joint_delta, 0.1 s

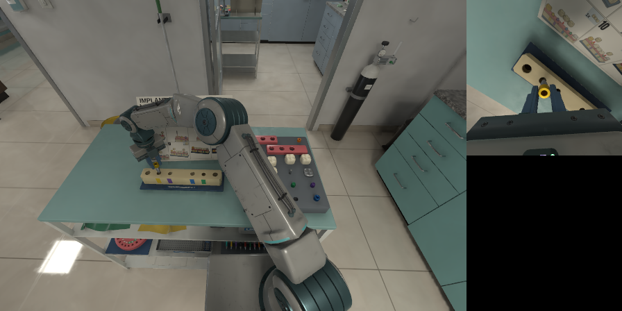R joints -27 56 34 69 -31 65 -159, 510 455 118, -1 0 -100, 67 -75 -1, 21. Torso joints 587. Base. Camera 2 149 736, 66 -1 -75, -2 -100 0

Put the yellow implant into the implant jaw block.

R498506498501498494503479 B500500500
